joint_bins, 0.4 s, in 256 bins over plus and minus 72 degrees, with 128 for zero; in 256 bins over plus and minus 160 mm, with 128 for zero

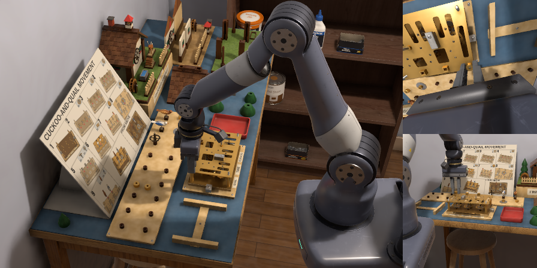R joints 22 36 97 0 47 165, 444 -155 82, -1 0 -100, 13 99 0, 16. Torso joints 532. Camera 461 956 1160, -3 -76 -65, -100 3 0

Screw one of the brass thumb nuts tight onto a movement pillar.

128 128 128 128 128 125 60 128
